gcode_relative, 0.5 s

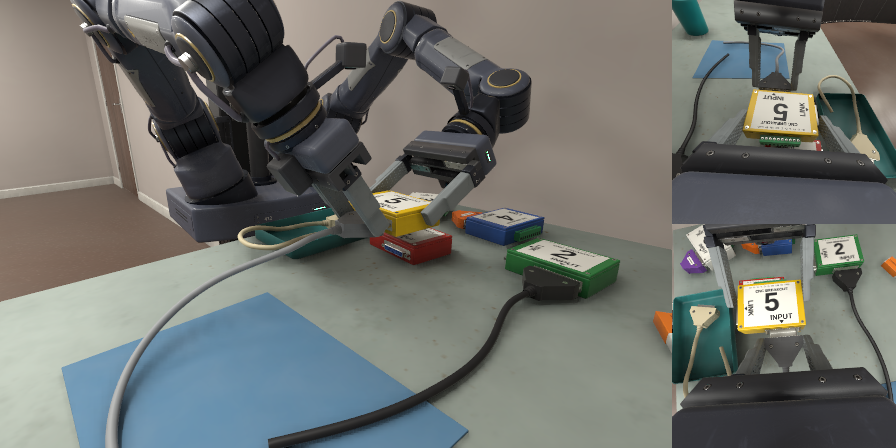R 631 -169 880, 3 58 -82, 100 -4 0, 54. L 616 -91 879, -4 -84 -53, -100 4 0, 101. Camera 964 -428 1007, -79 54 -31, 57 82 -2

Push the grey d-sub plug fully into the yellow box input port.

T1 G91 G1 X0.8 Y4.7 Z0.2 A0.2 B0.3 C2.6 S44.2
T2 G91 G1 X-0.5 Y-1.4 Z0.3 A-0.4 B-0.2 C-0.4 S91.4
